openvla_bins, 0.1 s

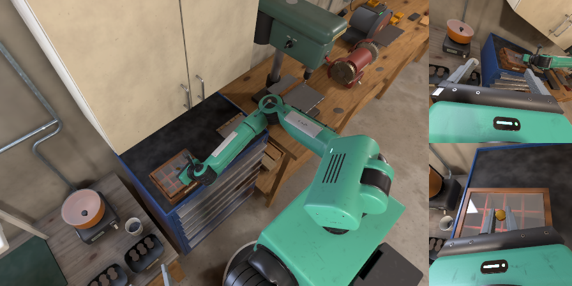R -167 119 1187, -63 -2 78, 58 -68 45, 21. L -199 411 795, -33 -59 74, 83 -55 -8, 110. Base. Camera 1134, -1 -56 -83

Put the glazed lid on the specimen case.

128 128 129 128 128 128 0 128 128 128 128 128 128 255 128 128 128
